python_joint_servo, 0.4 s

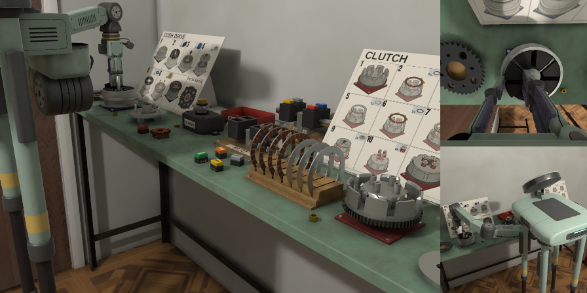R joints -93 105 83 71 78 101 21, 559 503 96, 0 0 -100, -1 -100 0, 33. Torso joints 591. Base. Camera -60 -1011 356, 57 76 -31, 81 -59 1
arm.servo_j([-1.627, 1.827, 1.449, 1.238, 1.369, 1.763, 0.363])
arm.gripper.move(0.033)
torso.move(0.591)
base.move(0.000, 0.000, 0.000)

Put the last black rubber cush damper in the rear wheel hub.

arm.servo_j([-1.619, 1.842, 1.442, 1.213, 1.361, 1.780, 0.376])
arm.gripper.move(0.048)
